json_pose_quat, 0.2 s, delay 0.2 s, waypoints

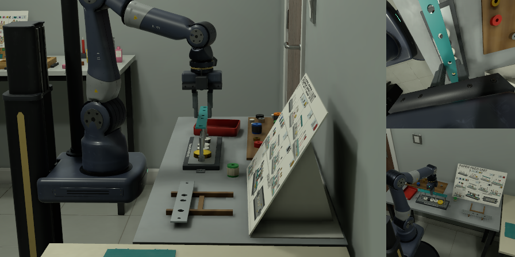R 370 -102 124, 0 -1 -100, 100 -1 0, 27. Base. Camera 464 -1880 570, -7 96 -27, 100 6 -2
{"arm": {"position": [0.370, -0.102, 0.124], "rotation": [0.004, 0.709, 0.705, -0.001], "gripper": 0.027}, "base": [0.000, 0.000, 0.000]}

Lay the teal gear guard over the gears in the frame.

{"arm": {"position": [0.370, -0.104, 0.116], "rotation": [0.003, 0.708, 0.706, -0.001], "gripper": 0.000}}
